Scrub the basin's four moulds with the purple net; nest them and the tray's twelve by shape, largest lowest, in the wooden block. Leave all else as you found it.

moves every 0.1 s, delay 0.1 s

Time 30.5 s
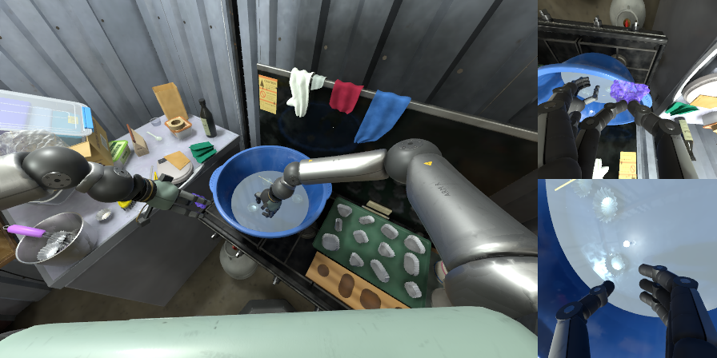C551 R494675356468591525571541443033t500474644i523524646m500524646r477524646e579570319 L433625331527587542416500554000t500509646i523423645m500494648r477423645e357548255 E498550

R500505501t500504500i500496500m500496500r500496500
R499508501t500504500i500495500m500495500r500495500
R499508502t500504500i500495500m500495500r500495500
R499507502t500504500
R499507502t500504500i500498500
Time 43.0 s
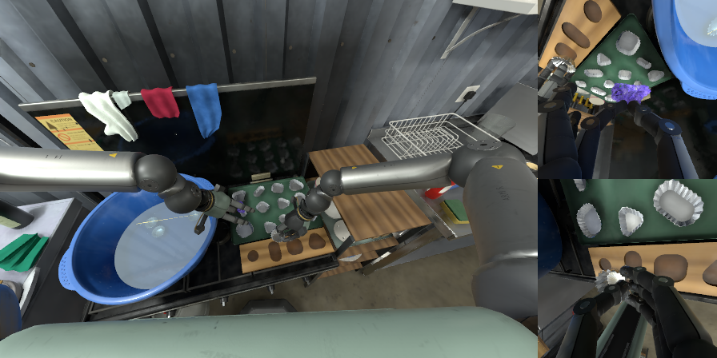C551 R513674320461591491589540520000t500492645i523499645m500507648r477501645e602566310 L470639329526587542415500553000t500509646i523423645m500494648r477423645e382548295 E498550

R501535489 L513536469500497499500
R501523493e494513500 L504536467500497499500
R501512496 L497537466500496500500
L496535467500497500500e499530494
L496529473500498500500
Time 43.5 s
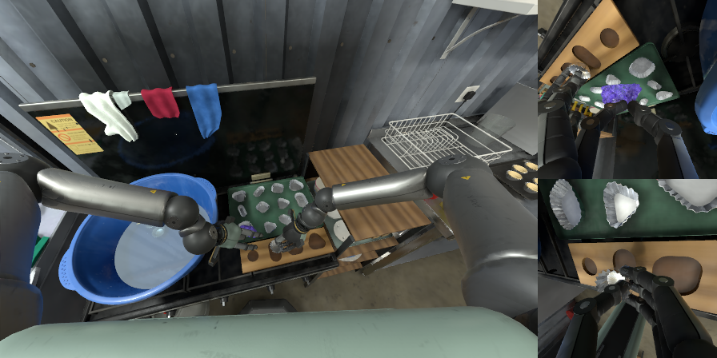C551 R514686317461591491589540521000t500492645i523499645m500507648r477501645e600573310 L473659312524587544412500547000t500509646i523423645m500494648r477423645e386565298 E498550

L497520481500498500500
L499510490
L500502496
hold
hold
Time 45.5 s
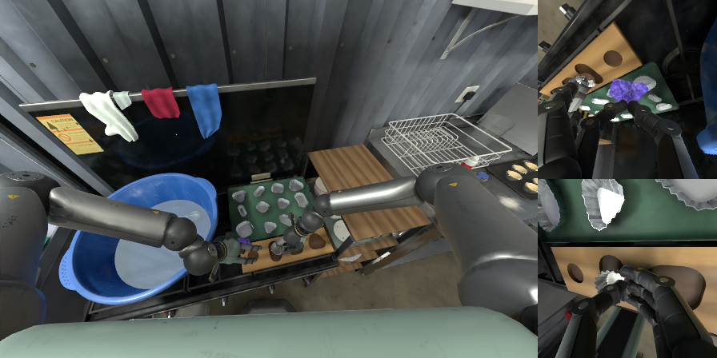C551 R515695318461591491589540520000t500490645i523501645m500507648r477502646e598579309 L472664307523587544411500546000t500509646i523423645m500494648r477423645e384571296 E498550

Rt500493499i500509500m500510500r500509500
Rt500489499i500514501m500514499r500512501
Rt500490499i500512501m500515499r500511501
Rt500495500i500508501m500513500
Rt500499501i500506501m500511502r500506501
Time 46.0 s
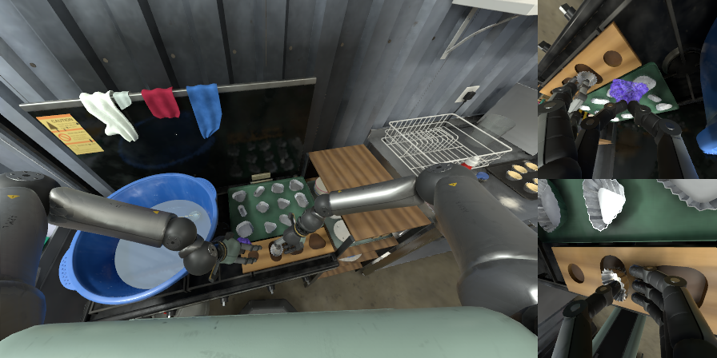C551 R515695318460591491589541520019t500480644i523513646m500517644r477513646e598579309 L472664307523587544411500546000t500509646i523423645m500494648r477423645e385571296 E498550

R502500499t500502500i500505501r500505501
R505494500t500502500i500505501r500505501
R508487501t500498500i500508501m500511502r500509501
R510482503501500498500t500494500i500508500m500510501r500508500
R512483502501500495500t500490500i500509500m500505500r500509500
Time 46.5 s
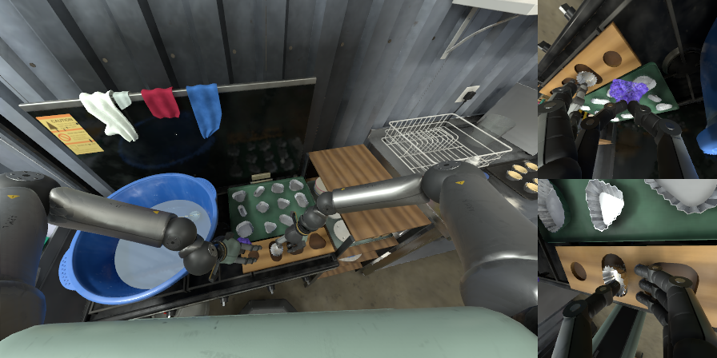C551 R517690318462592492590539521031t500479645i523522647m500527647r477522647e600575309 L472664307523587544411500546000t500509646i523423645m500494648r477423645e384571295 E498550

R513486503502500491500t500489500i500509500m500504500r500509500
R513490504503500487500t500488500i500510500m500505500r500510500
R513491505503500486500t500488500i500511500m500508500r500511500
R514492505503500485500t500488500i500512500m500510500r500511500 L501500499
R514492505503500485500t500487500i500512500m500511500r500512500 L510503499
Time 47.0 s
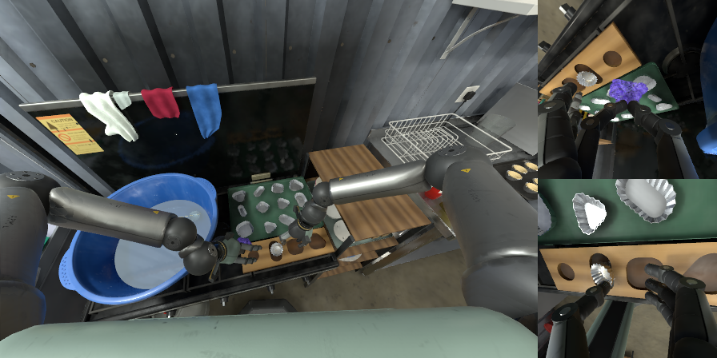C551 R525685321480598496596520521053t500464645i523535647m500535647r477535647e597569312 L472664307523587544411500546000t500509646i523423645m500494648r477423645e385571295 E498550

R514492505503500485500t500487500i500512500m500512500r500512500 L521506498
R515492505503500485500t500489500i500510500m500511500r500510500 L534510497501500500500
R515493504503500486500m500507500 L543513497e552525524
R514493505504500486500 L546514497e556527520
R513493504503500487500 L545514496e552527513
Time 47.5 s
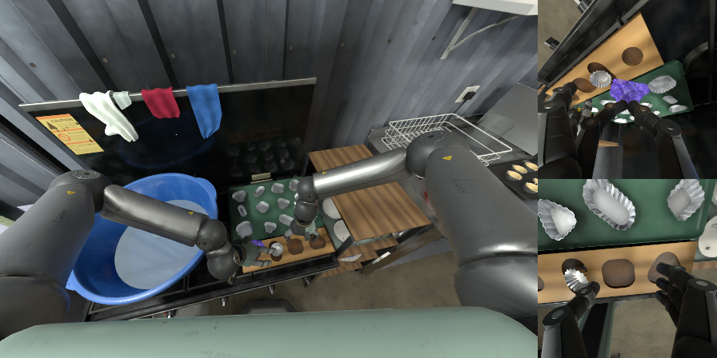C551 R533682324507600501597493522082t500450645i523549647m500550647r477549647e586564318 L488670306523587545411500546000t500509646i523423645m500494648r477423645e401579304 E498550

R507495502502500492500 L537511496e541522506
Rt500499500 L526507497e528514503
L514503498
hold
hold
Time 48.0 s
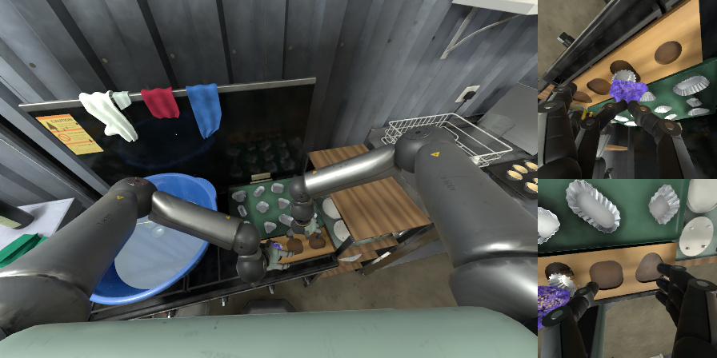C551 R535680325516599504596483521084t500449645i523550647m500550647r477550647e580562320 L502675305523587545411500546000t500509646i523423645m500494648r477423645e420589308 E498550

hold
hold
hold
L499499498
hold
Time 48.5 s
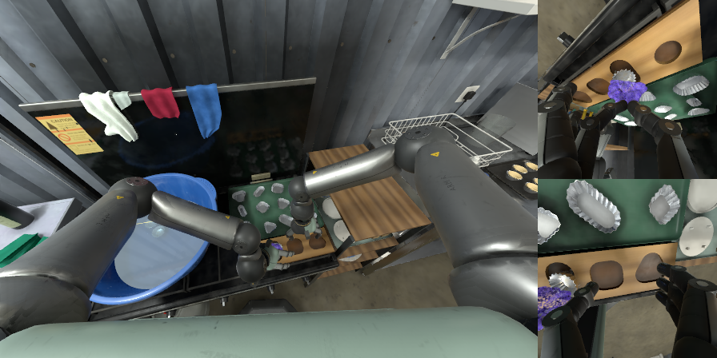C551 R535680325516599504596483521084t500448645i523550647m500550647r477550647e580562320 L502674305523587545411500546000t500509646i523423645m500494648r477423645e420589308 E498550

hold
hold
hold
hold
hold
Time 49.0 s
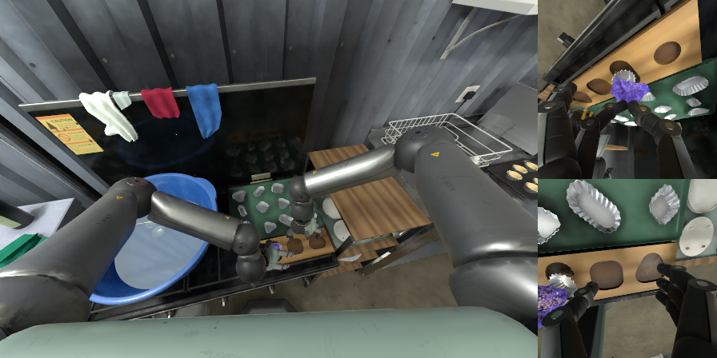C551 R535680325516599504596483521084t500448645i523550647m500550647r477550647e580562320 L502674305523587545411500546000t500509645i523423645m500494648r477423645e420589308 E498550

hold
hold
hold
hold
hold
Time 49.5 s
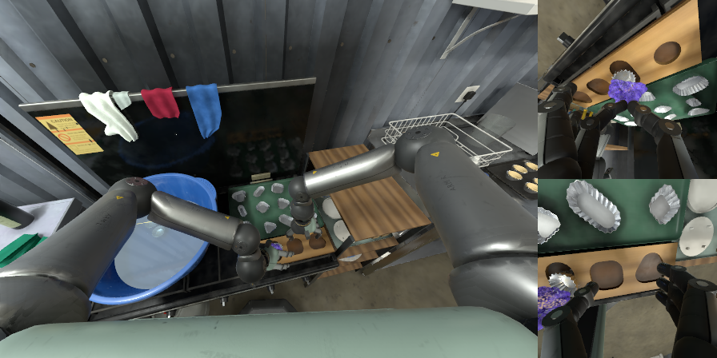C551 R535680325516599504596483521084t500448645i523550647m500550647r477550647e580562320 L502674305523587545411500546000t500509645i523423645m500494648r477423645e420589308 E498550

hold
hold
hold
hold
hold
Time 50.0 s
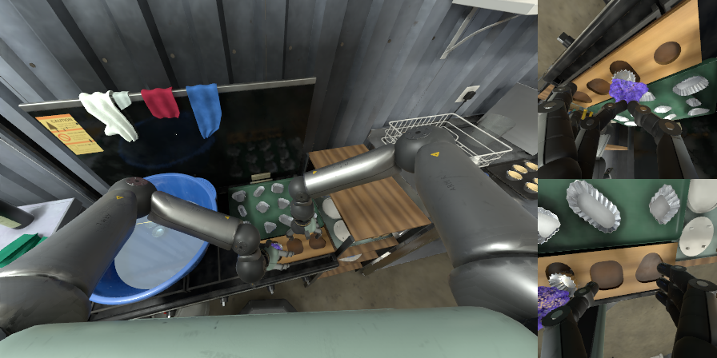C551 R535680325516599504596483521084t500448645i523550647m500550647r477550647e580562320 L502674305523587545411500546000t500509645i523423645m500494648r477423645e420589308 E498550

hold
hold
hold
hold
hold
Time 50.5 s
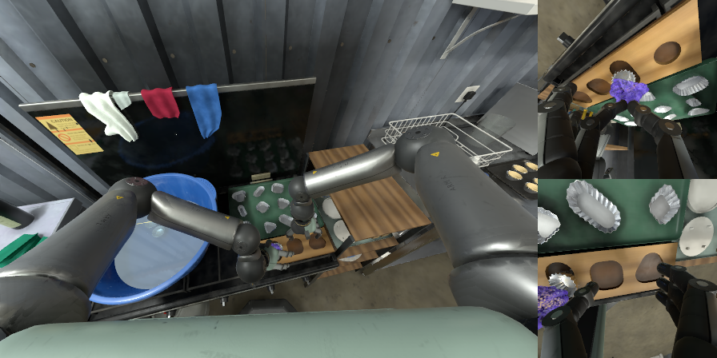C551 R535680325516599504596483521084t500448645i523550647m500550647r477550647e580562320 L502674305523587545411500546000t500509645i523423645m500494648r477423645e420589308 E498550

hold
hold
hold
hold
hold
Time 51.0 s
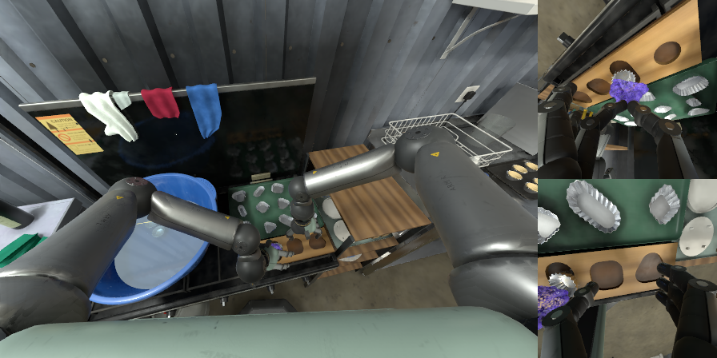C551 R535680325516599504596483521084t500448645i523550647m500550647r477550647e580562320 L502674305523587545411500546000t500509645i523423645m500494648r477423645e420589308 E498550

hold
hold
hold
hold
hold
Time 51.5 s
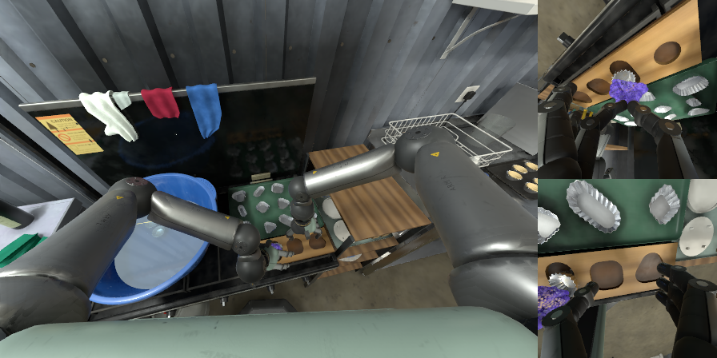C551 R535680325516599504596483521084t500448645i523550647m500550647r477550647e580562320 L502674305523587545411500546000t500509645i523423645m500494648r477423645e420589308 E498550

L503501506
L506503513500501500500
L507507513
L505511509
L502514503
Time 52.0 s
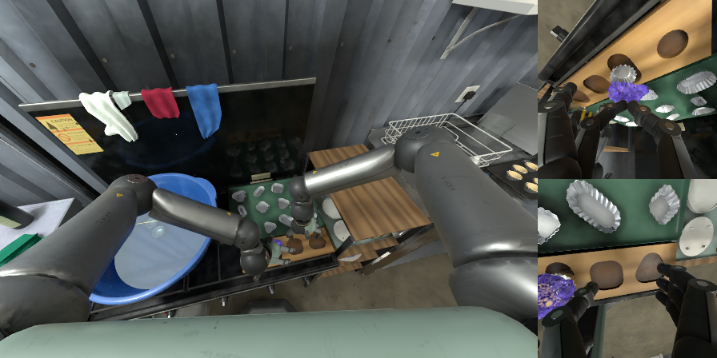C551 R535680325516599504596483521084t500448645i523550647m500550647r477550647e580562320 L505678310523587544411500546000t500509645i523423645m500494648r477423645e420588308 E498550

R498499498 L500514499
R494500496 L498513495
R490501493 L497512493
R487501492 L496512493
R485501492 L496512493
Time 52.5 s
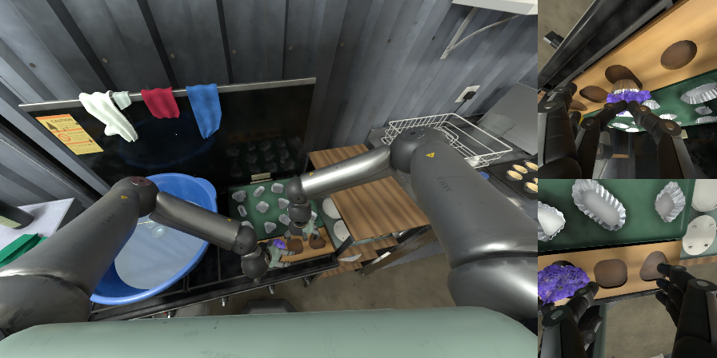C551 R532681323516599504596483521084t500448645i523550647m500550647r477550647e577564320 L504685309523587544411500546000t500509645i523423645m500494648r477423645e421589308 E498550

R486501492e483501503 L496511493
R488501493e485502502 L497510494
R493500496 L498506496
R498500498
hold
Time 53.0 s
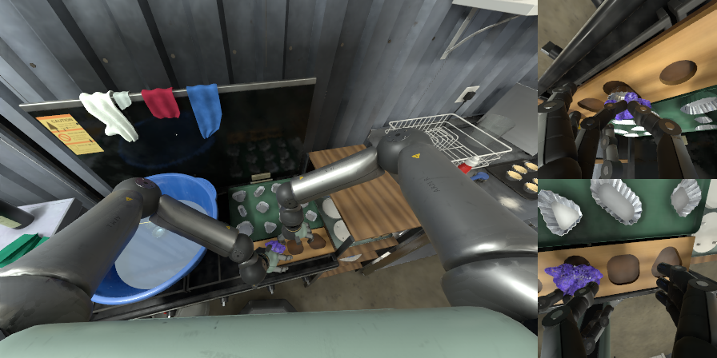C551 R527682320517599504596483521084t500448645i523550647m500550647r477550647e572565321 L503690307523587544411500546000t500509645i523423645m500494648r477423645e422590308 E498550

hold
hold
hold
hold
R494503497
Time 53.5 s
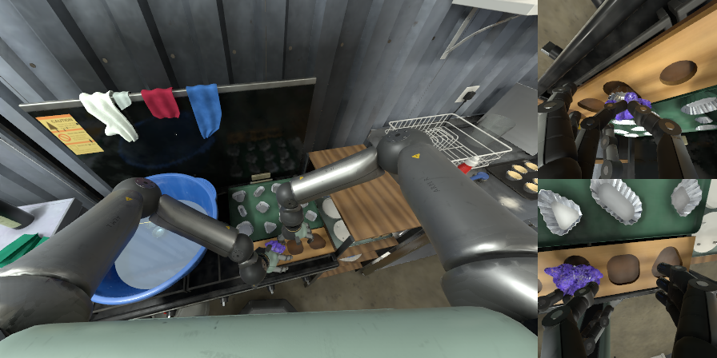C551 R527682320516599504596483521084t500448645i523550647m500550647r477550647e572565321 L503690307523587544411500546000t500509645i523423645m500494648r477423645e422590308 E498550

R487507495
R483512493
R483514494
R489517495 L501501500
R495517498 L502502501
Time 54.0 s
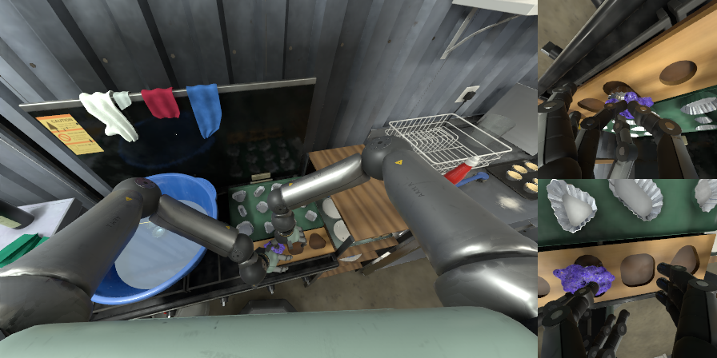C551 R520688318517599504596483521084t500448645i523550647m500550647r477550647e564571321 L503690307523587544411500546000t500509645i523423645m500494648r477423645e422590308 E498550

R499516499 L502503501
R500513499t500499500 L501503501
R500511498 L501503501
R500509499 L501503501
hold
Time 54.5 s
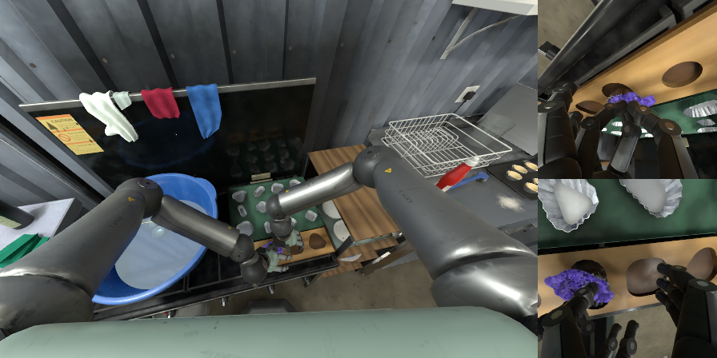C551 R519695318516599504596483521084t500449645i523550647m500550647r477550647e562575320 L503692308523587544411500546000t500509645i523423645m500494648r477423645e423590308 E498550

Rt500498500
hold
hold
Rt500498500
R501503498
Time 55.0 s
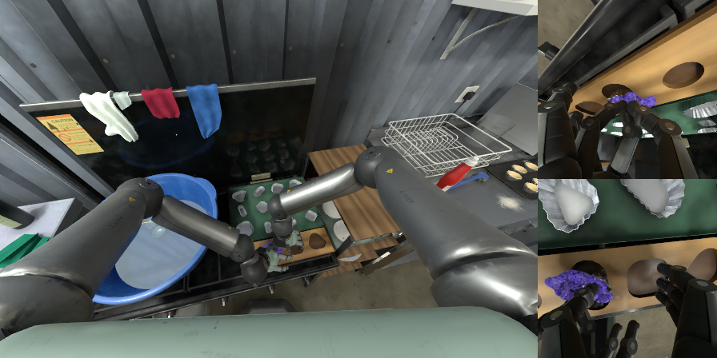C551 R519695318515599503597485521084t500448645i523550647m500550647r477550647e563575320 L503692308523587544411500546000t500509645i523423645m500494648r477423645e423590308 E498550

hold
hold
R495503497 L495499499
R489502496t500497501 L490499497
R489502496 L491500497
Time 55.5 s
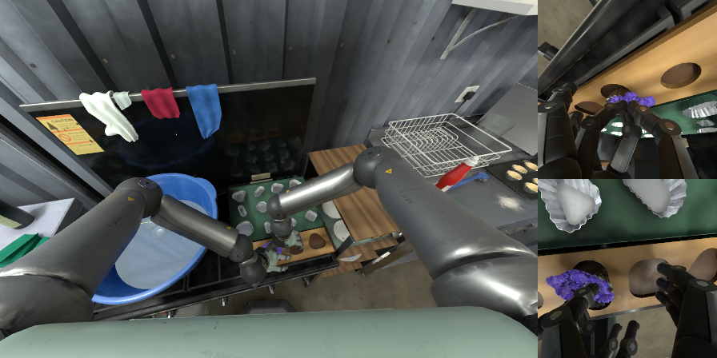C551 R517695318515599503597485521083t500450645i523550647m500550647r477550647e562576320 L502692308523587544411500546000t500509645i523423645m500494648r477423645e422590308 E498550

hold
R510502500t500493500 L508499502
R524503503t500492500 L521499504e515508500
R523503503t500494500 L519499503
Rt500498500
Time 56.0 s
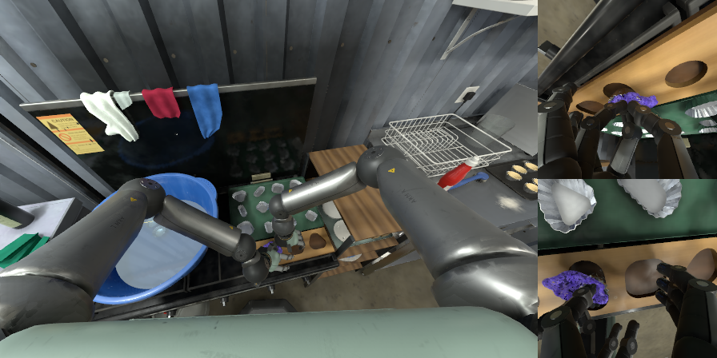C551 R521695319515599504597485521088t500444645i523550647m500550647r477550647e565575320 L506692308523587544411500547000t500509645i523423645m500494648r477423645e424591308 E498550

R493502497 L492499498
R477502493t500503500 L479500496
R478502493t500502500 L481500496
Rt500501500
R509503501 L509499501
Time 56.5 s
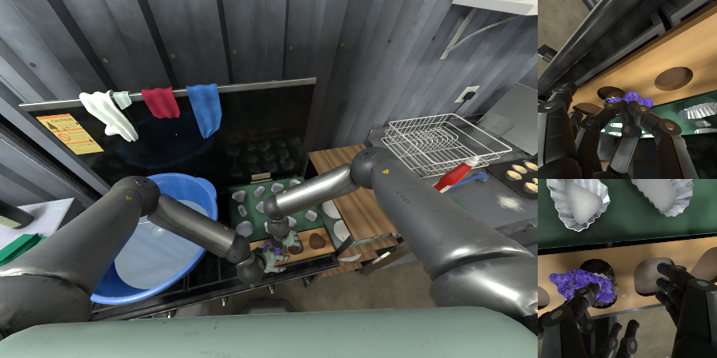C551 R516695317515599503596484521082t500450645i523550647m500550647r477550647e561576320 L501692307523587544411500546000t500509645i523423645m500494648r477423645e422589308 E498550

R525502504t500496500 L521499504
R524502503 L520499504e514507500
hold
R492502497 L492499498
R477502494t500502501 L478500495
